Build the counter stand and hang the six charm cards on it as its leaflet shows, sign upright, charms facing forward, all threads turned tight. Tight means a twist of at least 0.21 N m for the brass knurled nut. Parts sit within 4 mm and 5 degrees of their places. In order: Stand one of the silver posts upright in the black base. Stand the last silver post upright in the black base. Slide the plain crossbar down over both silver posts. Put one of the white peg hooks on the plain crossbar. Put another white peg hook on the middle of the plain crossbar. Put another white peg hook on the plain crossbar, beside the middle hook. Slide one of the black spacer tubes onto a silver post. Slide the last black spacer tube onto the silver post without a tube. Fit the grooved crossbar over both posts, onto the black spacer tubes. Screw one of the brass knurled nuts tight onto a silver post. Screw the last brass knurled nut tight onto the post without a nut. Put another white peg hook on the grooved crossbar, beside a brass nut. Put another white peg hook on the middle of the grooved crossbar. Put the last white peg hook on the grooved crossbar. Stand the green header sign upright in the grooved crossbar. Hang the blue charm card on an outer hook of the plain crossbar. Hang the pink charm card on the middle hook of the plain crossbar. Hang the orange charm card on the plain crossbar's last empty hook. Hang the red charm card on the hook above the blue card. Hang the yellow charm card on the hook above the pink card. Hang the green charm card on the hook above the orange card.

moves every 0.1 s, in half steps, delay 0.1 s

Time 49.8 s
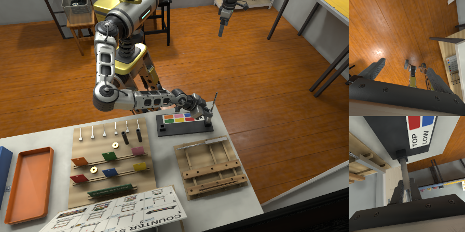C555 R551694392574566509488500599032e444636368 L576661515500600500459500409110e546623578

hold
hold
hold
hold
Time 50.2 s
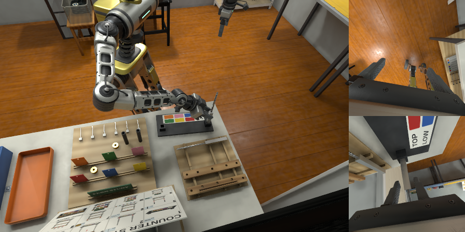C555 R551694392574566509488500599036e444636368 L576661515500600500459500409110e546623578

hold
hold
hold
hold
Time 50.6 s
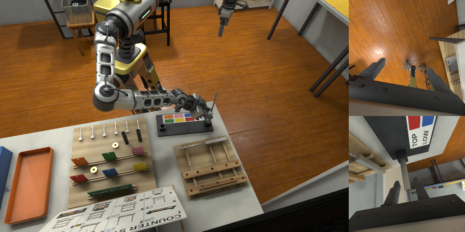C555 R551694392574566509488500599036e444636368 L576661515500600500459500409110e546623578

hold
hold
hold
hold
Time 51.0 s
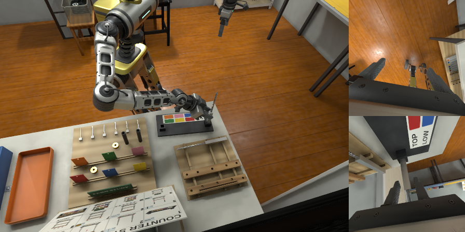C555 R551694392574566509488500599036e444636368 L576661515500600500459500409110e546623578

hold
hold
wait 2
R490492499
R477482498
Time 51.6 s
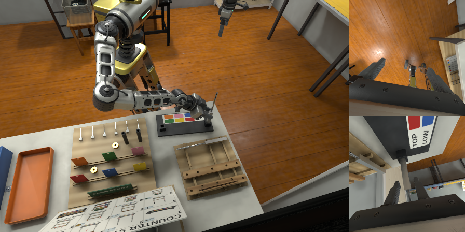C555 R551694392574566509488500599036e444636368 L576661515500600500459500409110e546623578

R474480495504506501500
R477484495511514502504
R478494494529528504500
R477504490543542507500
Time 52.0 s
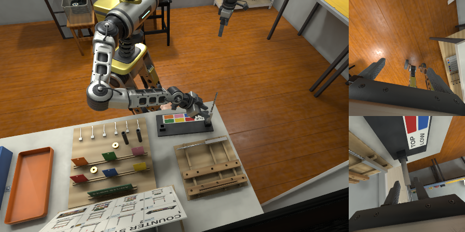C555 R546691391574567508493496600038e439635367 L576661515500600500459500409110e546623578

R475512483551550509500
R479516478553554510500
R485520475554554509500
R489522474554554509500
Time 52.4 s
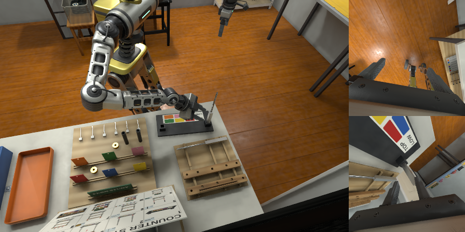C555 R541693388572569506528463589040e434636367 L576661515500600500459500409110e546623578

R494520471556556510500
R499520469556556510500
R501522469554554509500
R506520467553554510500
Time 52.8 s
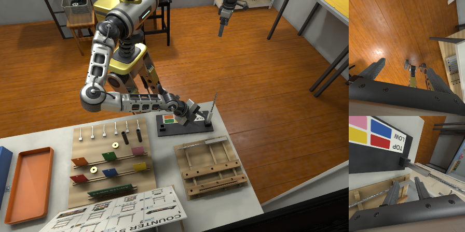C555 R540697382570571506561437548040e433638368 L576661515500600500459500409110e546623578

R508520467553554510500
R511518467554554509500
R511518467554556509500
R511516467553556510500
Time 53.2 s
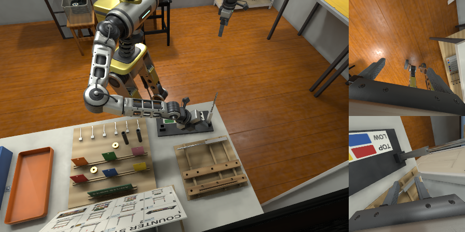C555 R542701374567574507574433493040e435640368 L576661515500600500459500409110e546623578

R511516470553554510500e520506502
R512514473554554509500e520504502
R510510471554554509500
R507510474554554509500
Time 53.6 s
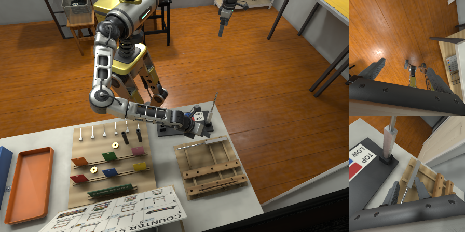C555 R544705368565575510564453440040e440642369 L576661515500600500459500409110e546623578

R505510480553554510500
R504508484550552511500
R502506491540540507500
R501504496527526503500
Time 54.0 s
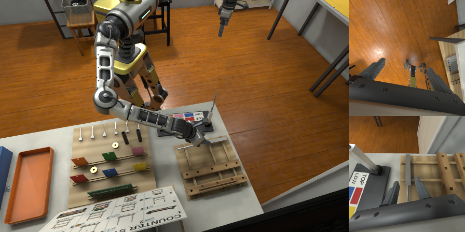C555 R545707363565575514535488407040e442644370 L576661515500600500459500409110e546623578

R500504500513514501500
R500502500
R500500500
hold
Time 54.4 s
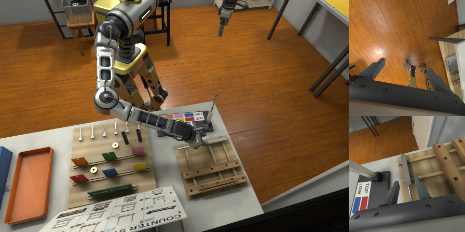C555 R546708363566574515522500403040e442645370 L576661515500600500459500409110e546623578

hold
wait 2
R507514501
R514528502
R519536503500498503500
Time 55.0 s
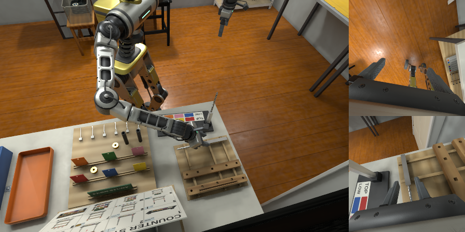C555 R546708363566574515523500403040e443646370 L576661515500600500459500409110e546623578

R516534504
R510520504
R503506500
hold
